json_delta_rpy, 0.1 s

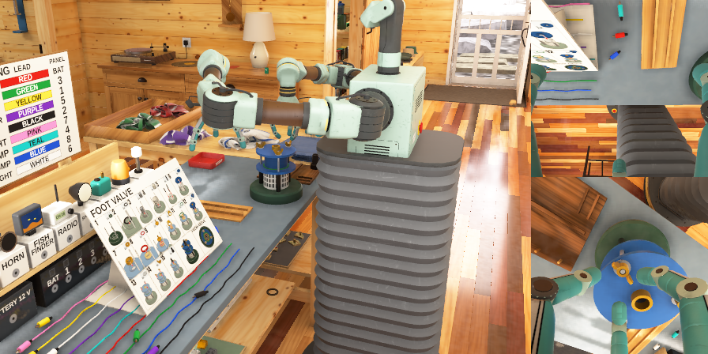R 426 -262 1002, 2 0 -100, -1 100 0, 43, tips 0 -31 147, 25 15 147, -25 14 146. L 513 135 1083, 0 0 -100, 48 -88 -1, 142, tips 0 88 144, 76 -44 143, -76 -44 143. Base. Camera -235 1593 1601, 35 -86 -36, -93 -37 -1

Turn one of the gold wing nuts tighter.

{"right": {"position": {"x": 3.5, "y": 2.8, "z": 4.4}, "rotation": {"roll": -0.2, "pitch": 0.1, "yaw": 9.9}}}
